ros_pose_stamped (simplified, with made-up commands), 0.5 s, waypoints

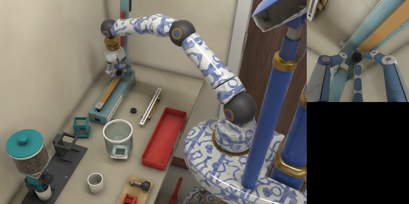R 668 -111 903, 2 -13 -99, 93 37 -3, 35, tips 0 -26 147, 22 12 146, -22 13 147. Base. Camera -165 931 2022, 37 -60 -71, -85 -52 -1
pose: {position: {x: 0.6678, y: -0.1106, z: 0.9027}, orientation: {x: 0.558, y: 0.827, z: -0.048, w: 0.046}}
gripper: {position: 0.0354}
thumb: {thumb_x: 0.0000, thumb_y: -0.0260, thumb_z: 0.1467}
index: {index_x: 0.0223, index_y: 0.0122, index_z: 0.1464}
middle: {middle_x: -0.0222, middle_y: 0.0131, middle_z: 0.1465}
base: {forward: 0.0000, left: 0.0000, turn_left: 0.000}

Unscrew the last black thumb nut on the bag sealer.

pose: {position: {x: 0.6681, y: -0.1102, z: 0.9030}, orientation: {x: 0.916, y: 0.396, z: -0.016, w: 0.065}}
gripper: {position: 0.0359}
thumb: {thumb_x: 0.0000, thumb_y: -0.0261, thumb_z: 0.1467}
index: {index_x: 0.0221, index_y: 0.0122, index_z: 0.1464}
middle: {middle_x: -0.0218, middle_y: 0.0132, middle_z: 0.1464}
base: {forward: -0.0001, left: 0.0001, turn_left: 0.000}
